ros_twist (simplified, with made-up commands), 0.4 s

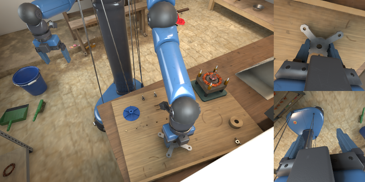R 216 -245 156, 0 0 -100, 0 -100 0, 94. L 599 267 43, 0 0 -100, 27 -96 0, 51. Base. Camera 812 155 635, -62 -3 -79, 3 100 -6

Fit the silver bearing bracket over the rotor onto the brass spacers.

right_twist: {linear: {x: 0.000, y: 0.000, z: 0.000}, angular: {x: 0.00, y: 0.00, z: 0.00}}
right_gripper: {position: 0.094}
left_twist: {linear: {x: -0.138, y: 0.112, z: 0.094}, angular: {x: 0.00, y: 0.00, z: 0.00}}
left_gripper: {position: 0.041}
cmd_vel: {linear: {x: 0.000, y: 0.000}, angular: {z: 0.000}}
